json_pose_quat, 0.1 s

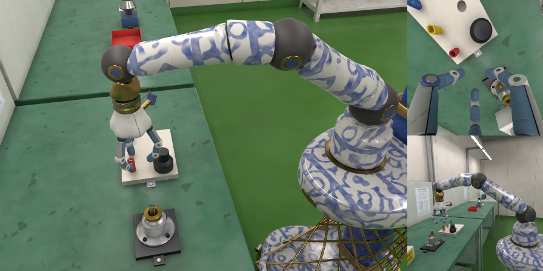R 627 -141 969, 0 0 -100, -19 98 0, 45, tips 0 -30 146, 26 15 146, -26 15 146. Camera 728 509 1559, -30 -71 -63, -92 40 -1
{"arm": {"position": [0.627, -0.141, 0.969], "rotation": [0.002, 0.094, -0.996, -0.001], "gripper": 0.045, "thumb": [0.000, -0.030, 0.146], "index": [0.026, 0.015, 0.146], "middle": [-0.026, 0.015, 0.146]}}

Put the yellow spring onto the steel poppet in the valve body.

{"arm": {"position": [0.624, -0.197, 0.963], "rotation": [0.000, 0.115, -0.993, -0.001], "thumb": [0.000, -0.031, 0.146], "index": [0.027, 0.015, 0.146], "middle": [-0.027, 0.016, 0.146]}}
